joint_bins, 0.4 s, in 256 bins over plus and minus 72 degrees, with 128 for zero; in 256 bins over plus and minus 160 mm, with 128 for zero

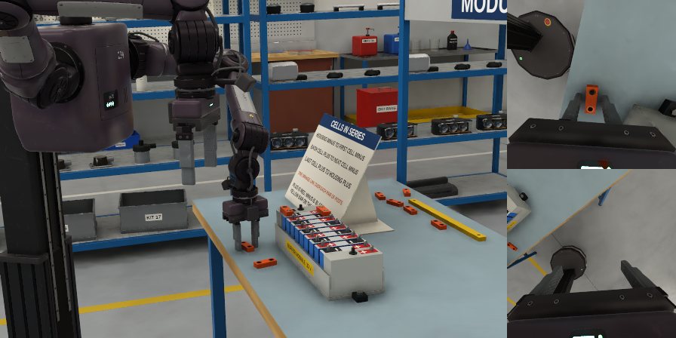R joints 152 54 -147 101 -84 31 121, 454 -379 365, 0 0 -100, 0 -100 0, 110. L joints 78 47 -117 106 -57 -18 97, 376 203 13, 0 0 -100, 75 66 0, 38. Torso joints 861. Base. Camera 808 -1437 638, -23 94 -24, 97 23 -3

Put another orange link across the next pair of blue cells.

128 128 128 128 128 128 128 255 128 128 128 128 128 128 128 0 128 128 128 128
